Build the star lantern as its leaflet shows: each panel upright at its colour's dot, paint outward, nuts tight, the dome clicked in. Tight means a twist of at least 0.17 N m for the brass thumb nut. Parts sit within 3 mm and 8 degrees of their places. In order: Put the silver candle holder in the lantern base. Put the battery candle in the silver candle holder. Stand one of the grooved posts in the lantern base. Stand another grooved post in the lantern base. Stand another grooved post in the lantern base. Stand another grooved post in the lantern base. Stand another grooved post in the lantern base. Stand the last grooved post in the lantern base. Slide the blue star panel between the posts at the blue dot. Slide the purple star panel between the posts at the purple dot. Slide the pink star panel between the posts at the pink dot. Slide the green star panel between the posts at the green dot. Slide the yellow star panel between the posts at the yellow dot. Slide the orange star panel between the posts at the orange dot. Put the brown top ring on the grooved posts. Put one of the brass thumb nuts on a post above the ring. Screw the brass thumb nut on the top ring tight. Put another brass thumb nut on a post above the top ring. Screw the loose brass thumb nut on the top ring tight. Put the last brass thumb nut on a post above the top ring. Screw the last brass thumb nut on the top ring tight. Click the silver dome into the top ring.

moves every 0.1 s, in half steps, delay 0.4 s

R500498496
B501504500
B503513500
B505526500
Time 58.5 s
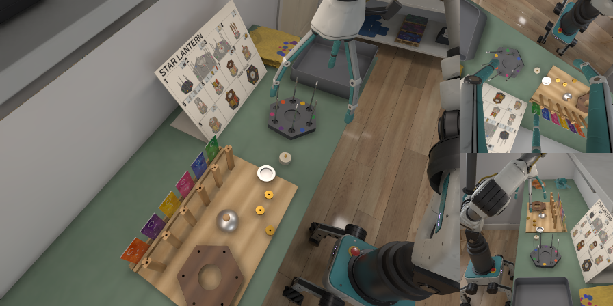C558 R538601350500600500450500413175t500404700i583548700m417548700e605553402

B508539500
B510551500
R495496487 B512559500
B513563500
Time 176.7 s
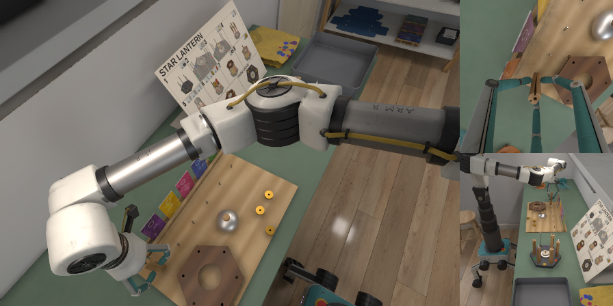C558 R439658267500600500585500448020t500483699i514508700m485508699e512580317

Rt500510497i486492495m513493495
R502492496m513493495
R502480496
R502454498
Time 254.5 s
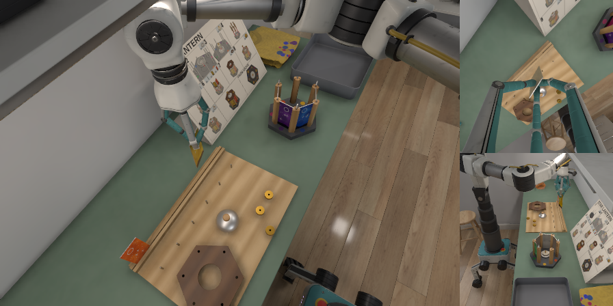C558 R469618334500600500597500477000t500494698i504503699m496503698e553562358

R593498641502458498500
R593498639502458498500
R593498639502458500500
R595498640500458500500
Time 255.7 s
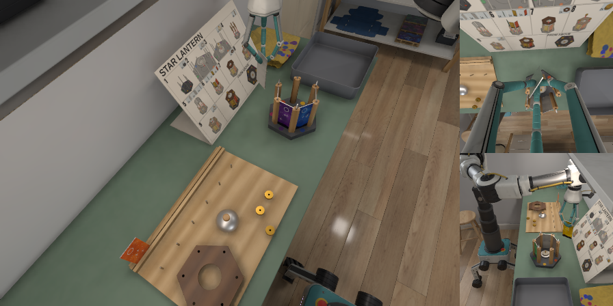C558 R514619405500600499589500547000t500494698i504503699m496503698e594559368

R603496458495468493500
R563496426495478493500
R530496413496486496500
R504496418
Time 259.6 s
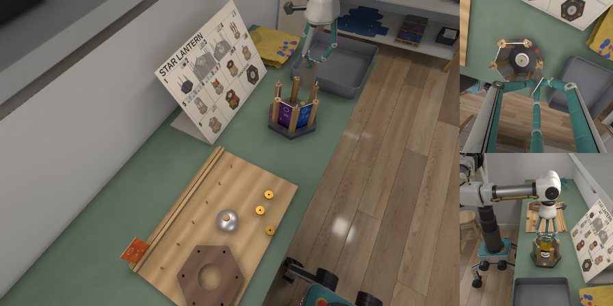C558 R548628403503600502563497577000t500494698i504503699m496503698e626558362

R500544496
R500522498
hold
hold
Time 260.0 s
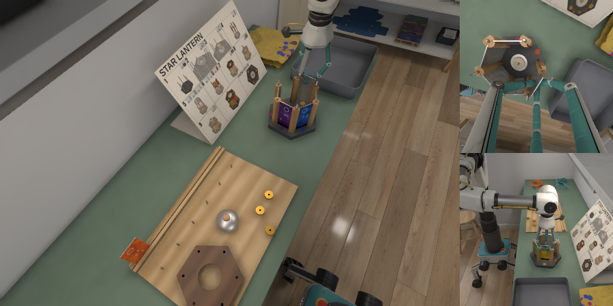C558 R548643403503600503563496578000t500494698i504503699m496503698e627560362

hold
Rt500521491i471482484m528483484
Rt500510496i486491492m514491492
Rt500496501i503500499m497501499
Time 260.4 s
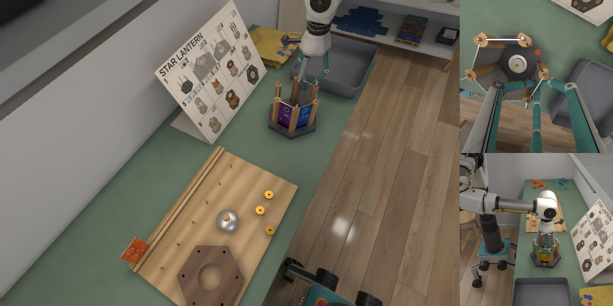C558 R548648403503600503563496578000t500494697i504503699m496503698e626561362

Rt500492502i509504501m491504501
Rt500492502
hold
Rt500499500
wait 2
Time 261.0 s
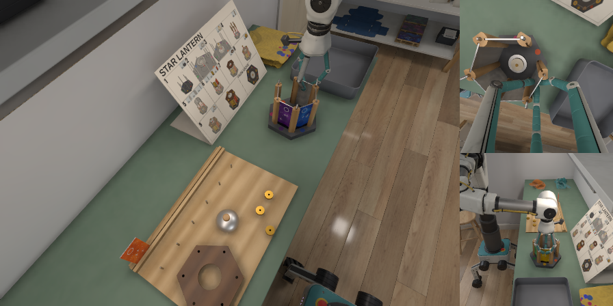C558 R548648403503600503563496578010t500488699i509505699m491506699e626561362

hold
R500490496
R500478496498500502500
R500454498
R500426498496500504500
R495410493496502504500
R488412483496504504500
R469432465498510502500e489488507
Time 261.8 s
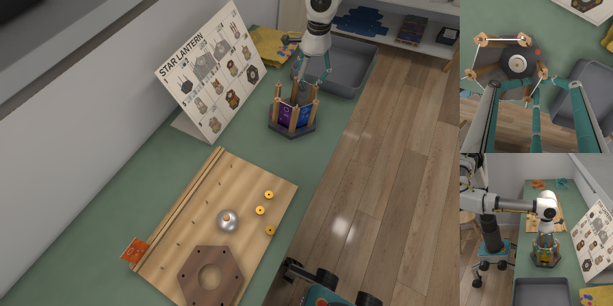C558 R548647403502600503563496578016t500485699i512507700m488507699e626561362

R447458441498518500500
R422478416498526500500
R403490398498532500500
R392496387500536500500
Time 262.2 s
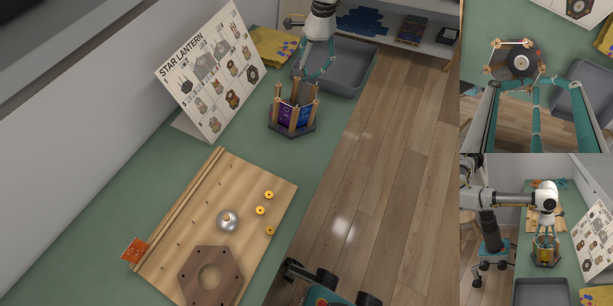C558 R547635402500600501563499577016t500485699i513507700m488507699e627559361

R387498381500538500500
R385498379500538500500
R387498379500538500500e400510517
R387496379500538500500e396512512
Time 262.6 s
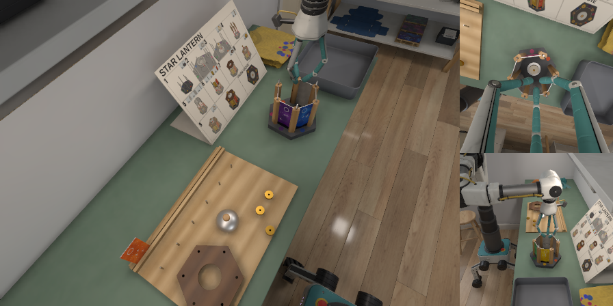C558 R537630391500600500573500569016t500485699i513507700m488507699e622559363

R387496379500540500500e387512507
R385496379500540500500e381512503
R387498379500540500500e374516494
R387498379500540500500e373514488
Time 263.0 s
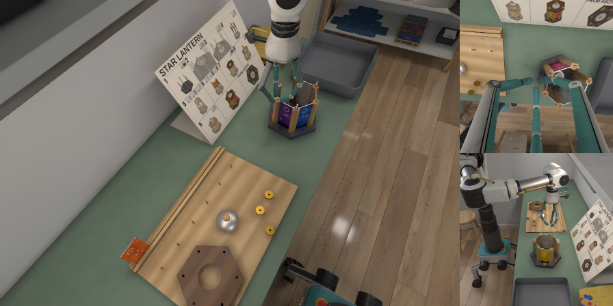C558 R518630372500600500585500552016t500485699i513507700m488507699e607562366

R387496379500538502500
R387498379500538502500
R385496381500538502500
R387498379500540500500
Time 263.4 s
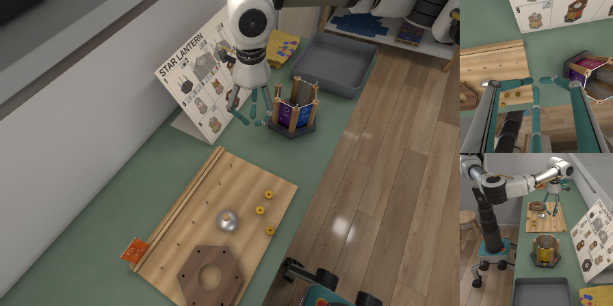C558 R500630352501600500595499532016t500485699i513507700m488507699e586563367

R387498379500540500500
R387498379500538500500
R387498379502538502500
R387496379502538502500
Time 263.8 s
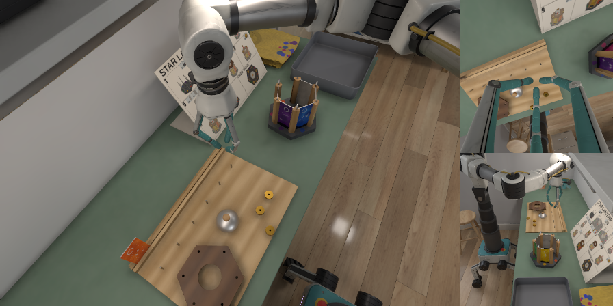C558 R481630333500600500599500511016t500485699i513507700m488507699e564565362

R387496379502538502500
R387496381500538502500
R387498381500540502500
R391502383500538502500
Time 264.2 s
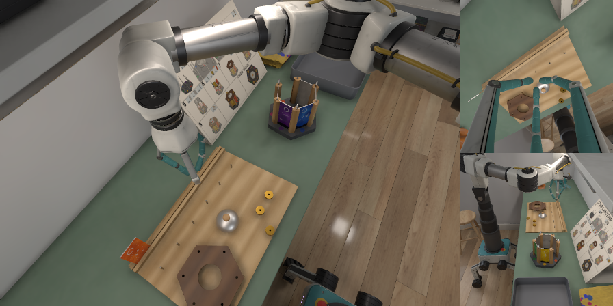C558 R462630314501600500599499488016t500485699i513507700m488507699e541567352

R396508388502536502500
R413522405502530502500
R434544429502522502500
R460556456500514502500
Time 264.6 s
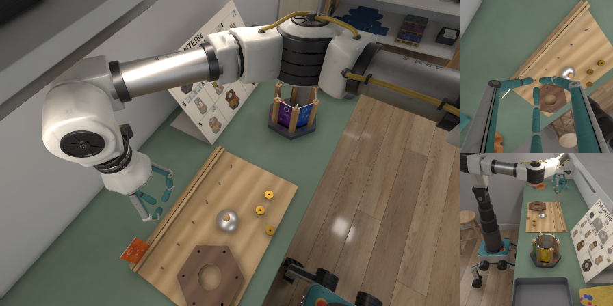C558 R444630294501600500594499467016t500485699i513507700m488507699e522566335

R482556476
R493540489
hold
R500506496
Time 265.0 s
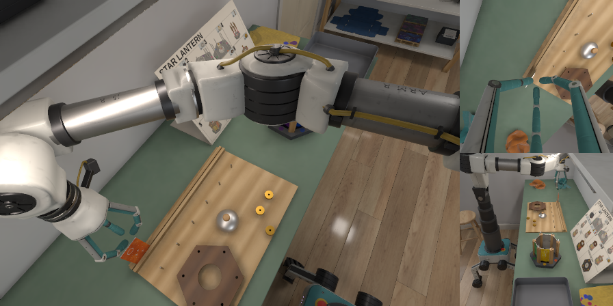C558 R428633278501600500587499450016t500485699i513507700m488507699e509566316

hold
hold
hold
hold
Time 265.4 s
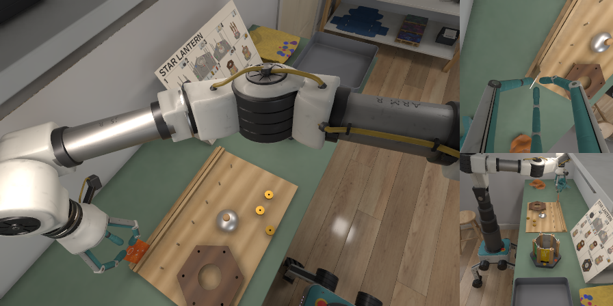C558 R426641275501600500585499448016t500485699i513507700m488507699e507569312

hold
R500506498
R500516498
R500534498
R500546498
R500546498
R500536498
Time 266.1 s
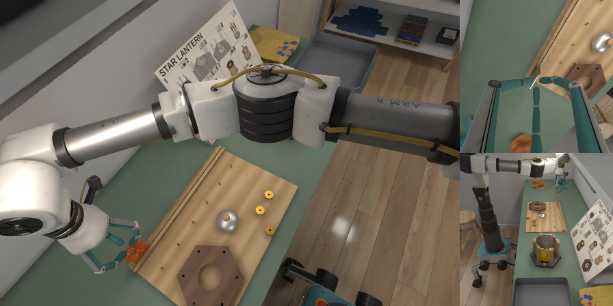C558 R426641275500600500585500448016t500485699i513507700m488507699e507569312

hold
R502508498
hold
hold
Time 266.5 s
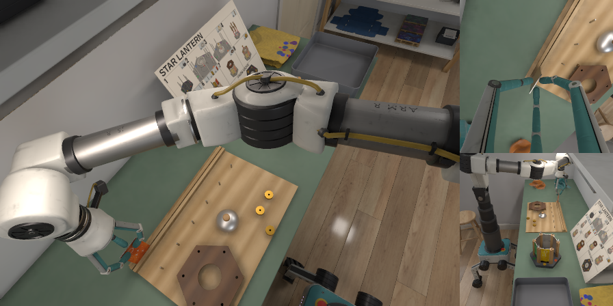C558 R426648275500600500585499448016t500485699i513507700m488507699e507573311

hold
Rt500503500i497499500m502499500
Rt500505500i495497500m504498500
Rt500505500m504498500
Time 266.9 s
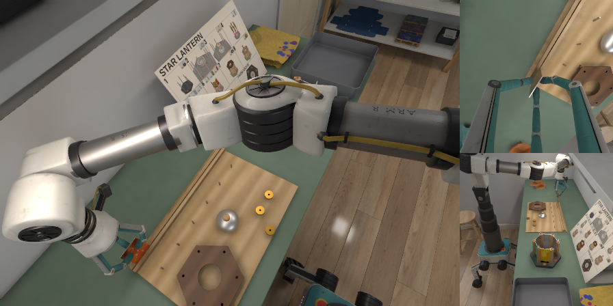C558 R426651275500600500585500448016t500485699i513507700m488507699e508574311

Rt500505500i495497500m504498500
Rt500505500i495497500m504498500
Rt500501500i499499500m504498500
Rt500499500m504497500
Rt500503499i497498499m501499499
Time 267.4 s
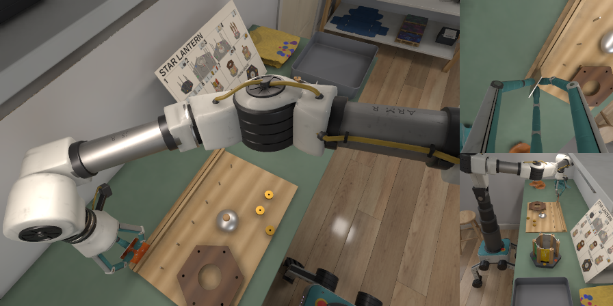C558 R426651275500600500585500448007t500490699i508505700m491505699e508574311

Rt500513495i485491493m512492494
Rt500523490i473484486m524485486
R500496496t500528487i467479480m533480480
R500486496m532481482
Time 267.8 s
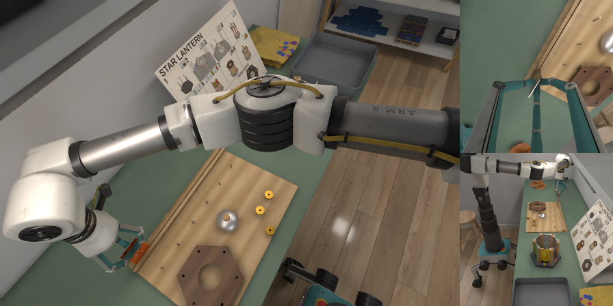C558 R426651275500600500585500448003t500491700i507504700m495504700e508574311

R502468496i467480481m531481482
R505436494
R511406493
R519378488
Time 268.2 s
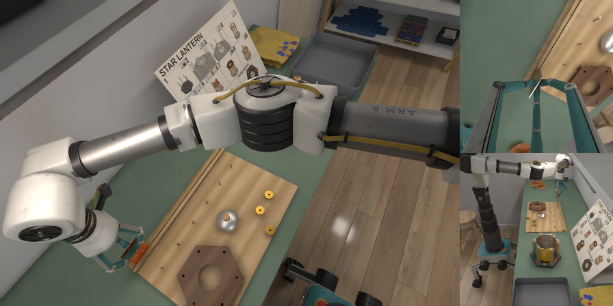C558 R426651275500600500585500448000t500494699i504503699m496503698e508574311

R528364485500498500500
R537376495500494500500
R543400514500484500500
R554436549500470498500
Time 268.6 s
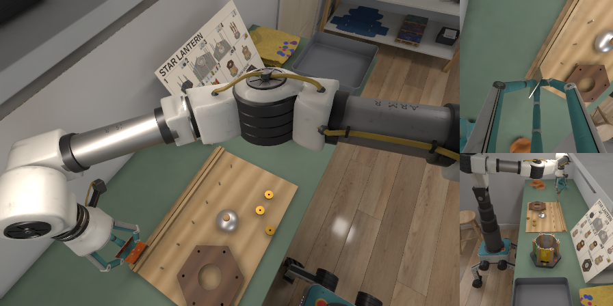C558 R426643275500600500585500448000t500494698i503503699m496503698e507570312

R565462581500456498500
R576484610500446498500
R584492627500438500500
R590496635500432500500
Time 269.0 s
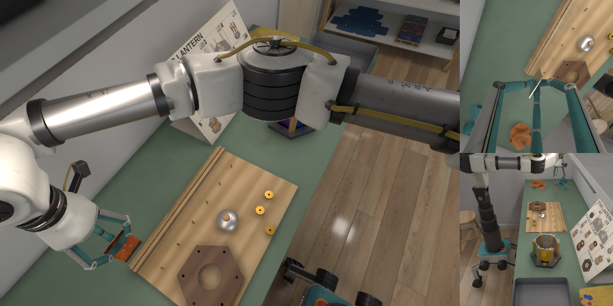C558 R431623274499600500587501451000t500494698i503503699m496503698e509561318

R591498637500430498500
R591498639500430498500
R589498637500430498500
R589498637500430498500
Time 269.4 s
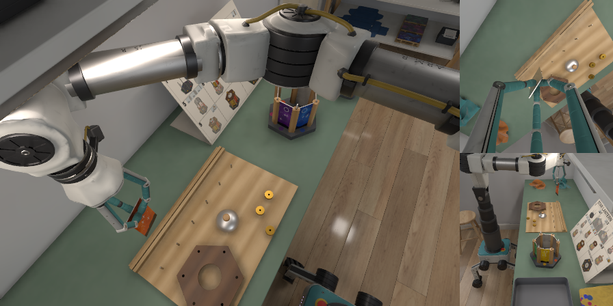C558 R442618290499600500597501476000t500494698i503503699m496503698e520559333

R589498637500430500500
R591498639500430500500
R591498639500430500500
R591496639500430498500
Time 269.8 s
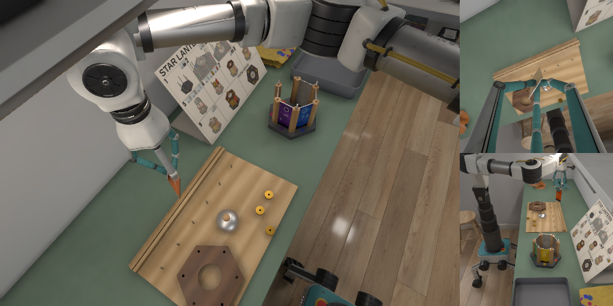C558 R456618314499600500599501515000t500494698i503503699m496503698e537560349

R589496637502430498500
R589496637502430498500
R589496637502428500500
R591496639500428500500
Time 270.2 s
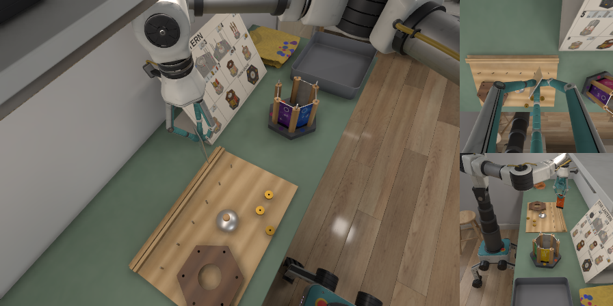C558 R471619337499600499585501552000t500494698i503503699m496503698e556560360

R591498639500430500500
R591498637500430500500
R589498637502430500500
R589496637502430500500
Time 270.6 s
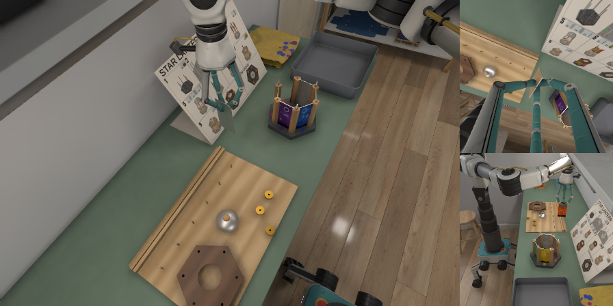C558 R485618360500600500559500581000t500494698i503503699m496503698e573559365

R589496637502430500500
R588496627502432498500
R586498613502436496500
R581496580503446494500
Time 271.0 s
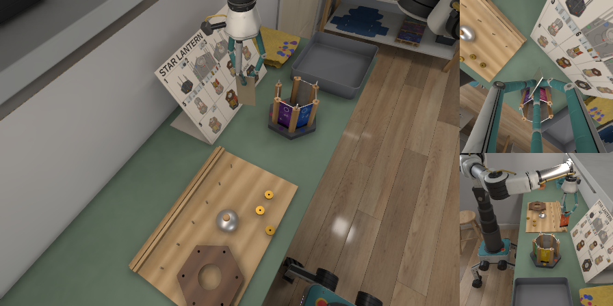C558 R500618384500600499523501597000t500494698i503503699m496503698e587559367

R576496543503458492500
R578496501503470492500
R579496469503482494500
R566496456
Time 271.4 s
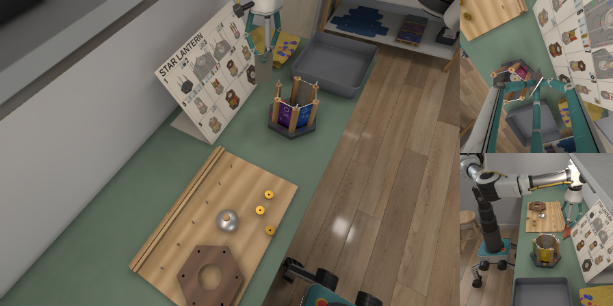C558 R514619406501600500485500599000t500494698i503503699m496503698e594558368

R544496456
R521498468500500498500
hold
hold
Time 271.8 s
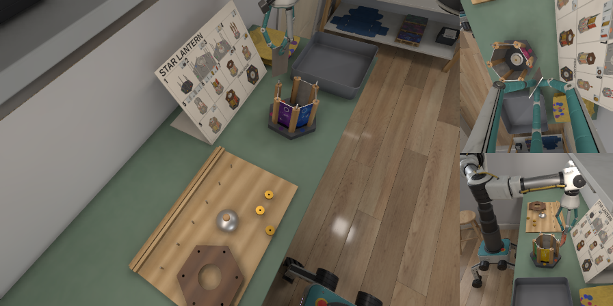C558 R527619410504600501465500594000t500494698i503503699m496503698e602557367

hold
hold
R500496496
hold
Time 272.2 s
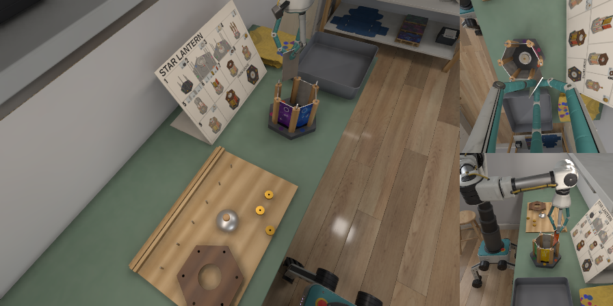C558 R532619405505600502464500593000t500494698i503503699m496503698e609557366

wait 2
R496498496500498500500
R493500493
R493502493
R495502493
R498502496
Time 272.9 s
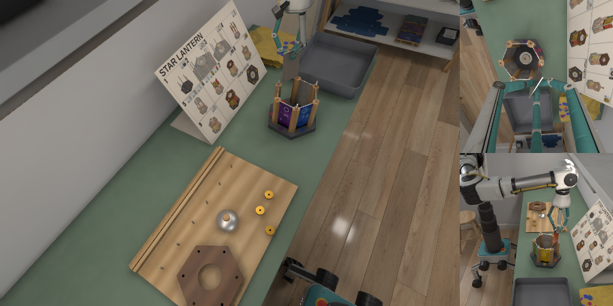C558 R533618405505600502464500593000t500494698i503503699m496503698e609557366

hold
R500502496
R498502496
R498502496
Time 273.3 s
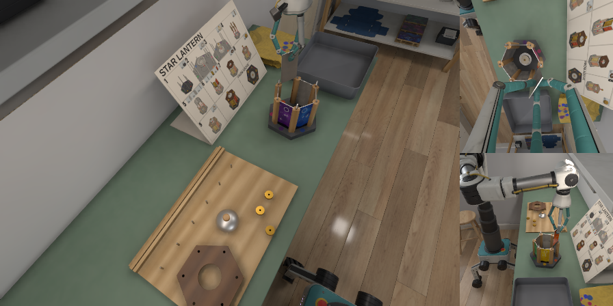C558 R531619404505600502464500593000t500494698i503503699m496503698e609558366

hold
R500502496
R500504496
hold
